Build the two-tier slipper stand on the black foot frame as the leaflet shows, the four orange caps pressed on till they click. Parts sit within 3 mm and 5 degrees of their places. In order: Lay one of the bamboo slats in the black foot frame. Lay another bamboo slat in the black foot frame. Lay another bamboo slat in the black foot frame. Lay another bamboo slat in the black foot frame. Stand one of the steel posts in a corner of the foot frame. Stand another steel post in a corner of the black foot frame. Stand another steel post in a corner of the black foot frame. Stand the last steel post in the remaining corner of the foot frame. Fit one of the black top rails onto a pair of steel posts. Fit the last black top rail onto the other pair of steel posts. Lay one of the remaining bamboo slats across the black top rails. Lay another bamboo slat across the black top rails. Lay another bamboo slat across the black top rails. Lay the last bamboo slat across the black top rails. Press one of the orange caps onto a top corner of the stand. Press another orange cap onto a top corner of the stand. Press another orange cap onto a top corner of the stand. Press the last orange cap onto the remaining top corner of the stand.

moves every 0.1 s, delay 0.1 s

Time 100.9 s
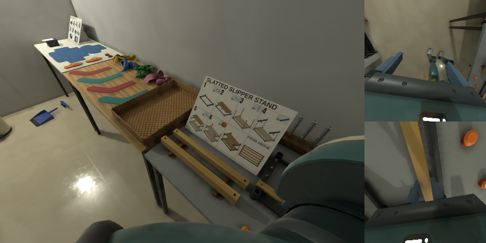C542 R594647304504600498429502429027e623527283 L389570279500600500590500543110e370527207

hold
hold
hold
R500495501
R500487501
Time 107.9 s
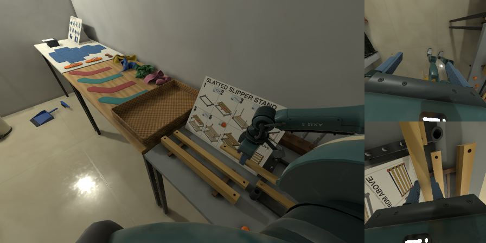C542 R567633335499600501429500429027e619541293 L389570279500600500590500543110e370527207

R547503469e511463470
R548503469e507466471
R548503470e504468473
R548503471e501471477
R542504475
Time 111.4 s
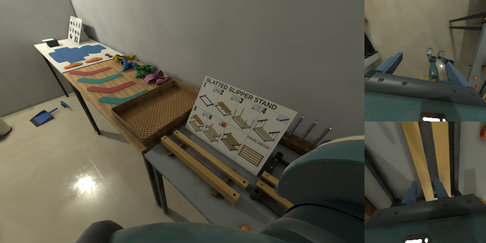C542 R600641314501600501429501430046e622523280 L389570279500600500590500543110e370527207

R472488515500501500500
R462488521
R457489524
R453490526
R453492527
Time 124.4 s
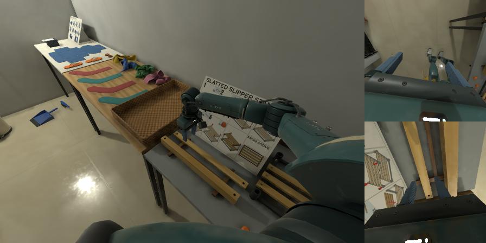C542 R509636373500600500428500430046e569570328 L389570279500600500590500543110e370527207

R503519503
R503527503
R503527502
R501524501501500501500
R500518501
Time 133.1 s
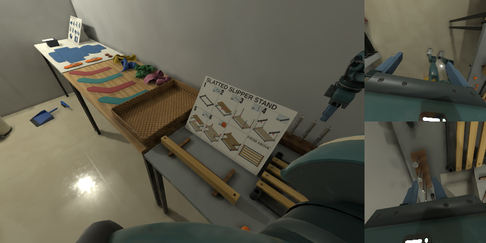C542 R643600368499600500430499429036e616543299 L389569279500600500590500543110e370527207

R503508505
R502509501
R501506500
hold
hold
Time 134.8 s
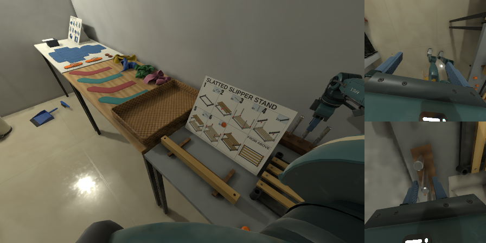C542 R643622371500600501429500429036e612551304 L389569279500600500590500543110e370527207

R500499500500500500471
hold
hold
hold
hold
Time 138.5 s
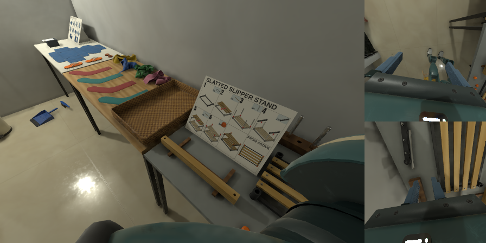C542 R655601338499600500429500430036e624524272 L389569279500600500590500543110e370527207

R494493552
R494493550
R494495542
R495499532
R497504519
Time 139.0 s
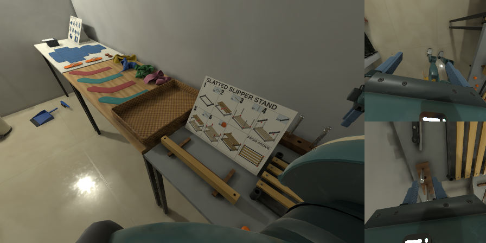C542 R652599359499600500429500429036e620538292 L389569279500600500590500543110e370527207

R499509509
R501509502
R501508500
hold
R500502500
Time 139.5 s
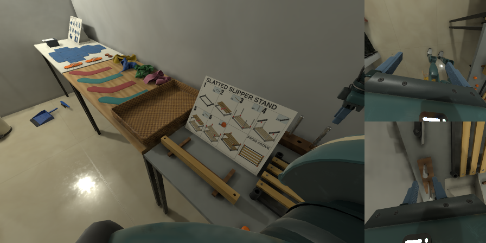C542 R652602362500600500429500429036e618541295 L389569279500600500590500543110e370527207

hold
R500500500
hold
hold
R500512500
R500524500
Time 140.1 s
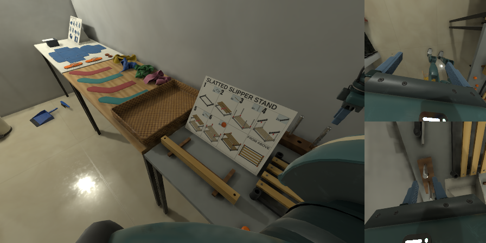C542 R652606362500600500429500429036e618541296 L389569279500600500590500543110e370527207

R500533500
R500534501500499500500
R500531500
R500525500
R500515500
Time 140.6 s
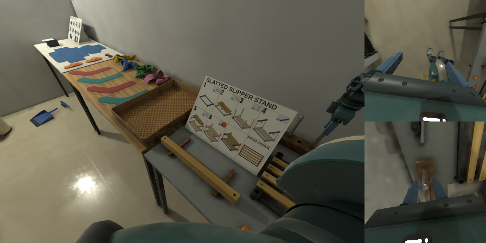C542 R652620362500600500430500429036e616547299 L389569279500600500590500543110e370527207

hold
hold
R500499500500500500471
hold
hold
R500500500
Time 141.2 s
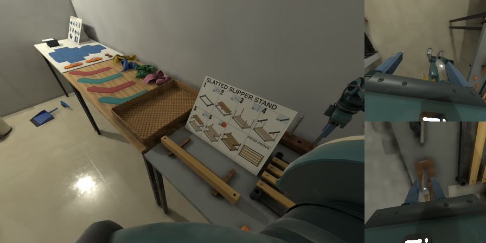C542 R652621362500600500430500428022e616548299 L389569279500600500590500543110e370527207

hold
hold
hold
hold
R500489500
R500477500
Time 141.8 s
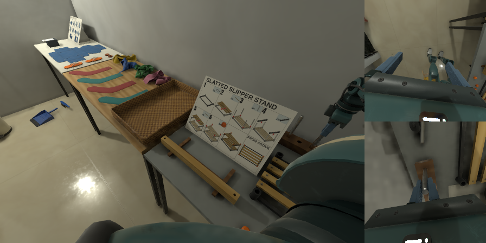C542 R652620362500600500430500428015e616547299 L389569279500600500590500543110e370527207

R500470500
R500471499
R502479494
R505487486
R511494472
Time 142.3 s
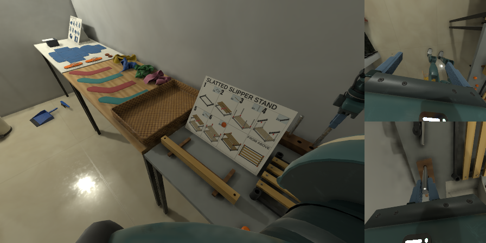C542 R653608360500600500430500428015e619540294 L389569279500600500590500543110e370527207

R516495460500501500500e512469468
R519496451
R520497448
R521496447
R521495448
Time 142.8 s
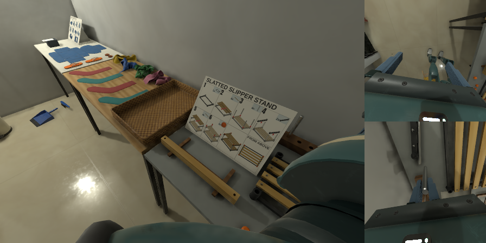C542 R662606336501600501430501429015e624525277 L389570279500600500590500543110e370527207

R520494447
R519492447
R518491447e500488466
R517490447e499490466
R516491446e499493467
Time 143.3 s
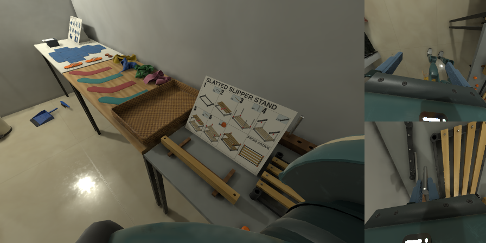C542 R672602309501600501430501429015e624516259 L389569279500600500590500543110e370527207

R516492448
R513494454
R510497464
R507503478
R504509490
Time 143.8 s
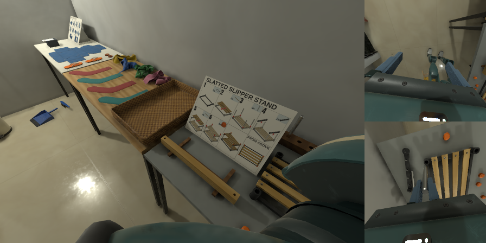C542 R679601287500600500430501429015e622515247 L389569279500600500590500543110e370527207

R501510497
R500508499
hold
hold
hold
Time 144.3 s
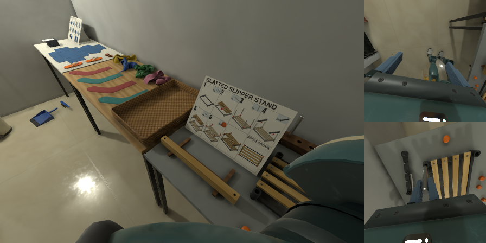C542 R679603287501600500430501429015e623516247 L389569279500600500590500543110e370527207

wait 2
R499510499
R498520498
R498522498
R500518499
R500515499
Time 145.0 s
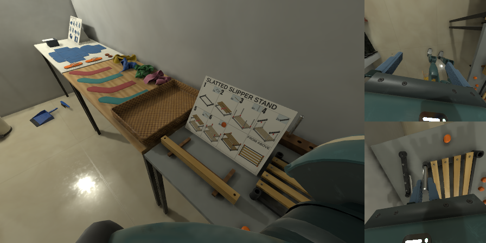C542 R678610286501600500430501429015e624520247 L389569279500600500590500543110e370527207

R500514500
R500514500
R500512500
R500507500
R500501500
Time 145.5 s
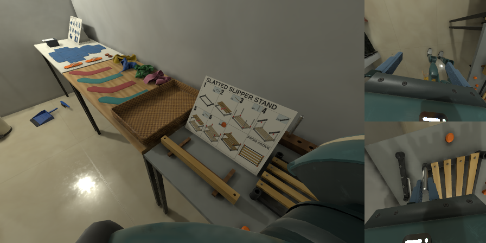C542 R678617286501600500430501429015e625523249 L389569279500600500590500543110e370527207

R500500500
hold
hold
hold
R500500500500500501521
hold
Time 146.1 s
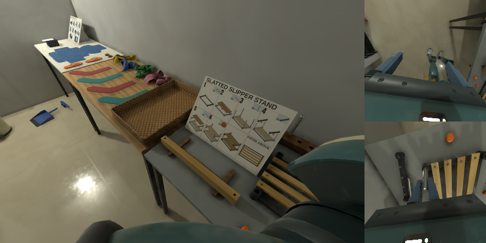C542 R678617286500600500430500429019e625523249 L389569279500600500590500543110e370527207

hold
hold
hold
hold
R500494500
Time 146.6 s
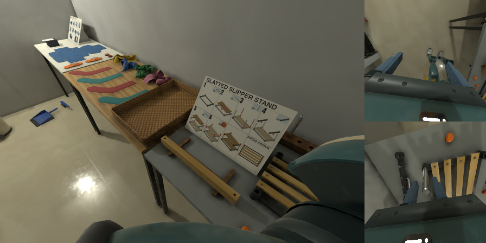C542 R678617286500600500430500428036e625524249 L389569279500600500590500543110e370527207

R500483500
R500475500
R500473499
R497478504500500499500
R494485512
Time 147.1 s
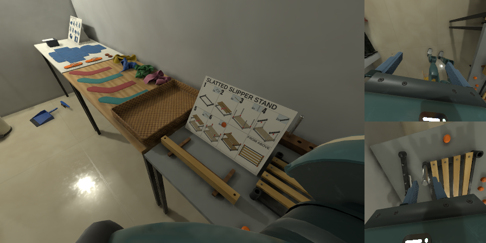C542 R678606287500600500430500429036e623517247 L389569279500600500590500543110e370527207

R488492524500499499500
R482495535499499498500
R478495544499498497500
R477496548499497496500e499493524
R476497550499496495500e499496525
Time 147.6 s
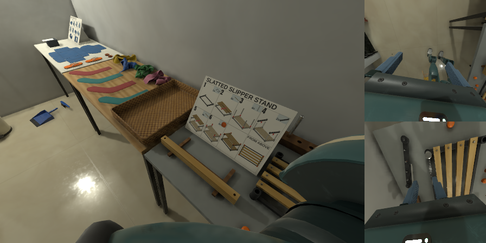C542 R669603305505600499432503427036e622512256 L389569279500600500590500543110e370527207

R476498550498494495500
R476499550498492496500
R477500550498491496500
R477499550498490495500
R477499550497489495500
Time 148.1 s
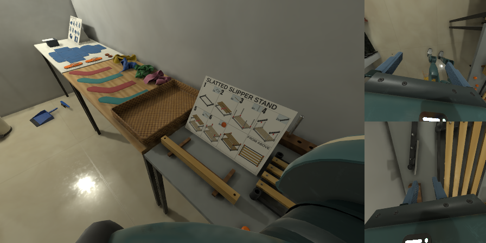C542 R655602334515599496445505417036e621514272 L389569279500600500590500543110e370527207

R476499550497488495500
R476499550497488496500
R475497550497489496500
R474496550497489496500
R474495551498490496500
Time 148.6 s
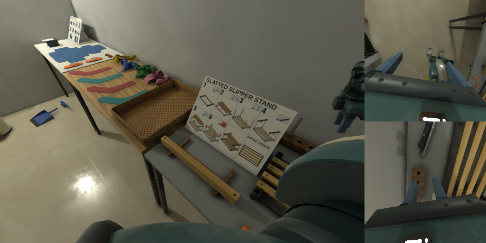C542 R644601357522597494461503408036e620527289 L389569279500600500590500543110e370527207

R474495551498491497500
R475495549498493497500e473568542
R474495549499495497500
R473492549499495497500
R474495542499496498500
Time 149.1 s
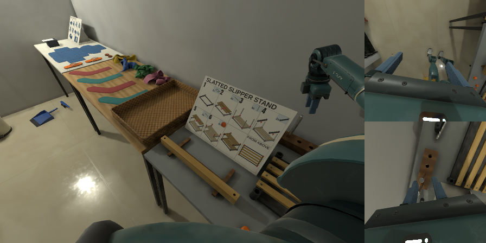C542 R629599383526596491473499404036e605555311 L389569279500600500590500543110e370527207

R484500528500497498500
R492506516
R498509506
R499508502
R500506501
